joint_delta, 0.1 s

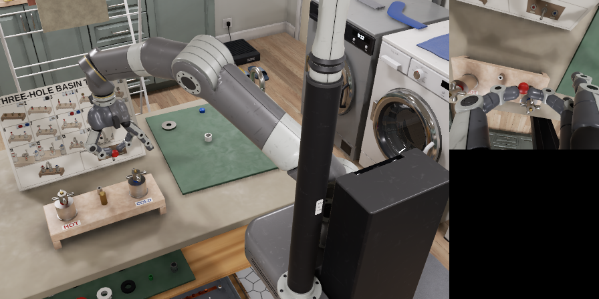R joints -48 43 -25 75 -3 77 81, 614 346 174, 0 0 -100, 14 -99 0, 14, tips 0 -21 158, 30 100 175, 0 16 160, -30 97 176. Torso joints 814. Base. Camera -552 558 1054, 71 -35 -61, -45 -89 -2

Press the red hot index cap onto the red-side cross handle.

R464510502464489532536486t500511494i500500500m500482489r500500500 B500500500
